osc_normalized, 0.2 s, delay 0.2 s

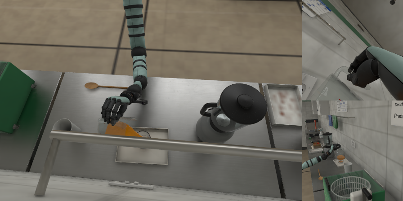R 721 9 264, 98 -20 4, -8 -18 98, 3, tips 16 37 124, 21 56 125, 5 55 125, -11 54 121, -29 51 109. Base. Camera 900 199 880, -41 -7 -91, -8 100 -4

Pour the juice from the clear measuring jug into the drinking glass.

[0.011, 0.034, 0.022, -0.060, 0.008, -0.001, 1.00, 0.000, 0.000, 0.000, 0.000, 0.000, 0.000, 0.000, 0.000, 0.000, 0.000, 0.000, 0.000, 0.000, 0.000, 0.000, 0.000, 0.000, 0.000]
